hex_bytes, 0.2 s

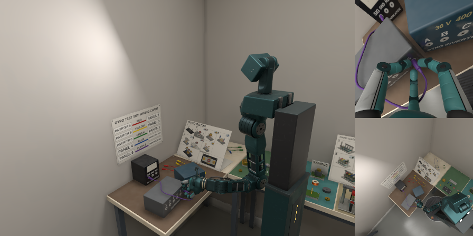R 17 800 1076, -52 68 51, 74 66 -14, 18, tips 0 -15 151, 16 9 152, -16 9 152. Base. Camera 867, -1 31 95, 100 4 0

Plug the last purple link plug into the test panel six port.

80C80274F800800800CC78007B580F8008008007F080480E800800800
